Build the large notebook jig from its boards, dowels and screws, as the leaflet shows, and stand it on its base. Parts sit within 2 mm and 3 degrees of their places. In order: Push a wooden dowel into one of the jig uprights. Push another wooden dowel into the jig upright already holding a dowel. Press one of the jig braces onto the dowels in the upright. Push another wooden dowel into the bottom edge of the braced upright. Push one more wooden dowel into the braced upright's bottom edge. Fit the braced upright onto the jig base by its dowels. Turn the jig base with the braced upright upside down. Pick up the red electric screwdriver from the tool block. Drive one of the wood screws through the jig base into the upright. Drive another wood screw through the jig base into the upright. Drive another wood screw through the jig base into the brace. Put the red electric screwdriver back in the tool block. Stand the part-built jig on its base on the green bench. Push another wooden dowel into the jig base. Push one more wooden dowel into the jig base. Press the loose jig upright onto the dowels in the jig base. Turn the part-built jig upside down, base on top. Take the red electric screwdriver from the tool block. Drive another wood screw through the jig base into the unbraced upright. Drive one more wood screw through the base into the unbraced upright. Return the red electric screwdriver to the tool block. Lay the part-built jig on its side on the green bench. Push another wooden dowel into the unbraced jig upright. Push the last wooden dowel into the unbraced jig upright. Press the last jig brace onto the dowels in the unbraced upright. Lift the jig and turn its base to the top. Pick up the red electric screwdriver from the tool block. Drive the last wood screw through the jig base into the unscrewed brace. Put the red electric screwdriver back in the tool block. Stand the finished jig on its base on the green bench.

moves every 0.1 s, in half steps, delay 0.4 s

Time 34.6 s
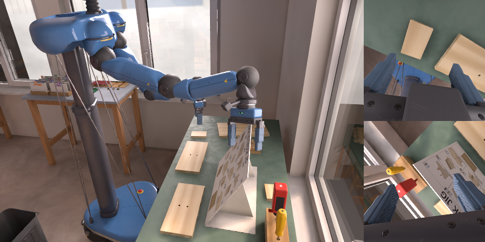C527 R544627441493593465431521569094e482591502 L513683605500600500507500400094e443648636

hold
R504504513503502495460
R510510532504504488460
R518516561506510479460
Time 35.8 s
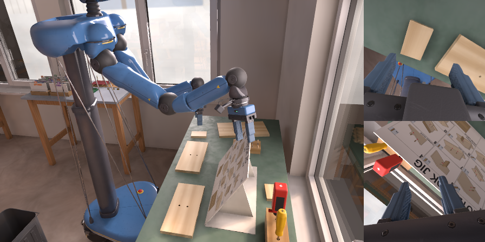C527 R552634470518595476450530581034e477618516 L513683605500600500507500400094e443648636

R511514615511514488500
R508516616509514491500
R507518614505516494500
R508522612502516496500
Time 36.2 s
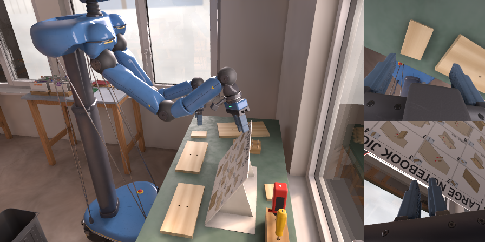C527 R555638495531594483464528589017e474629528 L513683605500600500507500400094e443648636

R509526610498516499500
R511534607495520502500
R513542598494522504500
R514558590494522504500
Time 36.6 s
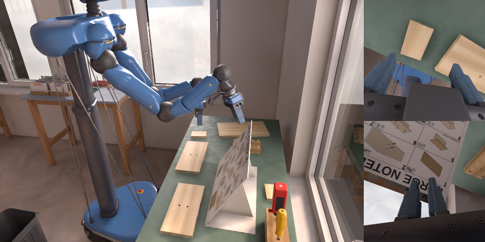C527 R557641521535592484477525594017e472634541 L513683605500600500507500400094e443648636

R517570581497522501500
R521582569504520497500
R524592559510520494500
R525600553517520489500
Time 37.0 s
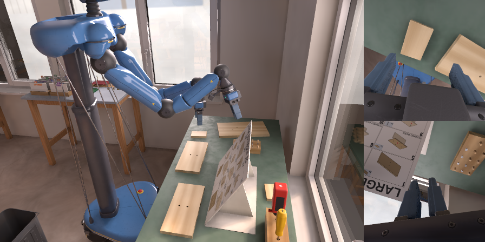C527 R559650544530592475491529595017e471635555 L513683605500600500507500400094e443648636

R526602549523518485500
R525596544528516485500
R523584539528514485500
R518562527522512489500
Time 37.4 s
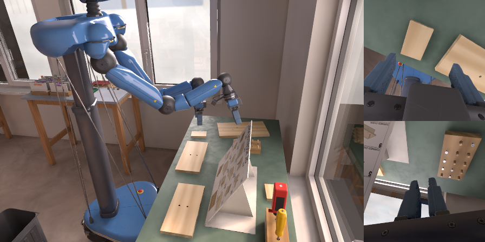C527 R564670559528592474508525596017e471635561 L513683605500600500507500400094e443648636

R510538516513508491500
R505516507507502495500
hold
hold
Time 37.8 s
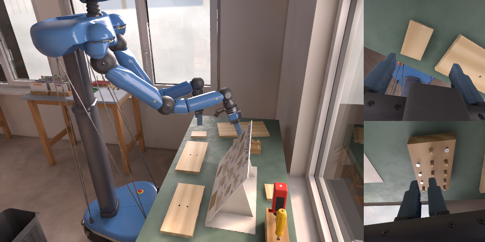C527 R569690569535593487522506597017e470635561 L513683605500600500507500400094e443648636

hold
R499506497
R499514497
R498520499
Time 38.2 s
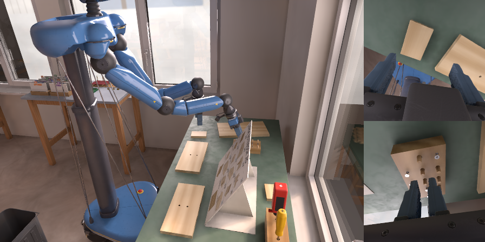C527 R570693570538592490524500597017e469636561 L513683605500600500507500400094e443648636

R500524500501502498500
R500526500
R500524500
R500518500
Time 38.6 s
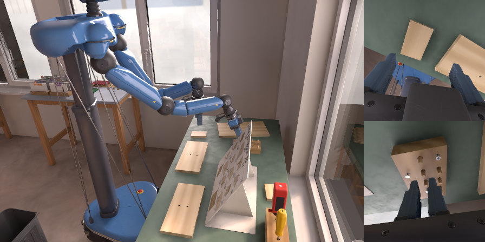C527 R570695570538592490524500597017e469636561 L513683605500600500507500400094e443648636

R498510499
R500504500
hold
hold
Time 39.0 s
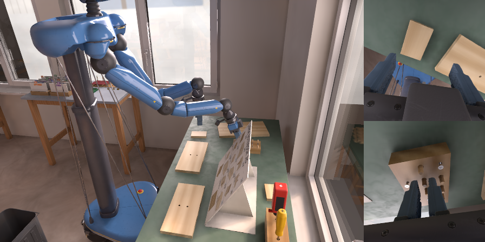C527 R570701570538592490525500597017e470635561 L513683605500600500507500400094e443648636

R500498500500500500483
hold
hold
hold
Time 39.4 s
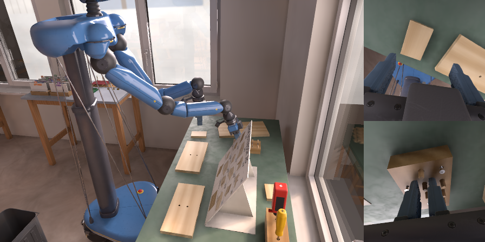C527 R570702570538592490525500597017e470635561 L513683605500600500507500400094e443648636

hold
hold
hold
hold
R498492499
